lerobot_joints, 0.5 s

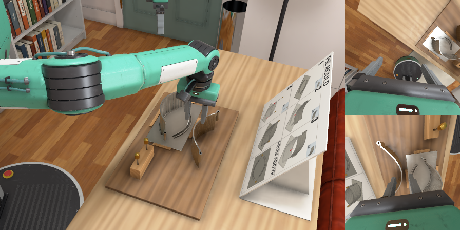R joints 104 20 -117 71 -69 73 -24, 716 -106 923, 0 0 -100, -93 36 0, 36. L joints 100 40 -87 93 97 -100 54, 622 230 1048, 0 0 -100, 0 -100 0, 110. Torso joints 584. Camera 586 -865 1637, 6 73 -68, 100 -6 3
{"right_j1.pos": 103.7, "right_j2.pos": 19.7, "right_j3.pos": -117.3, "right_j4.pos": 70.6, "right_j5.pos": -69.0, "right_j6.pos": 72.6, "right_j7.pos": -24.0, "right_grip.pos": 33, "left_j1.pos": 99.8, "left_j2.pos": 39.6, "left_j3.pos": -86.6, "left_j4.pos": 93.0, "left_j5.pos": 97.1, "left_j6.pos": -99.8, "left_j7.pos": 54.2, "left_grip.pos": 100, "t1.pos": 583.7}

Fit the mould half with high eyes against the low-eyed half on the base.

{"right_j1.pos": 103.4, "right_j2.pos": 19.7, "right_j3.pos": -117.8, "right_j4.pos": 70.4, "right_j5.pos": -69.4, "right_j6.pos": 72.0, "right_j7.pos": -21.8, "right_grip.pos": 33, "left_j1.pos": 99.8, "left_j2.pos": 39.6, "left_j3.pos": -86.6, "left_j4.pos": 93.0, "left_j5.pos": 97.1, "left_j6.pos": -99.9, "left_j7.pos": 54.2, "left_grip.pos": 100, "t1.pos": 583.7}
